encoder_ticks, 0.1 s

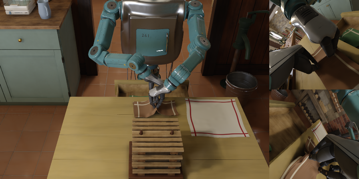R joints 68 17 -55 86 66 -70 -42, 565 1 854, 27 -1 -96, 1 100 0, 0, tips 14 39 125, 16 52 126, 6 45 62. L joints 84 3 -62 40 88 -71 -64, 635 -2 854, 9 1 -100, 0 100 1, 0, tips 16 -40 124, 16 -54 125, 7 -45 63. Torso joints 229. Base. Camera 1661 -116 1779, -78 0 -62, 0 100 0
2820,2238,1421,3024,2796,1252,1571,0,14,39,125,16,52,126,6,45,62,3007,2077,1342,2500,3052,1245,1319,0,16,-40,124,16,-54,125,7,-45,63,229,0,0,2048

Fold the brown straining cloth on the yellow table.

2836,2239,1428,3032,2804,1234,1582,0,17,62,116,21,31,117,6,45,63,3019,2085,1347,2522,3051,1229,1339,0,17,-57,117,20,-36,118,7,-45,63,229,0,0,2048
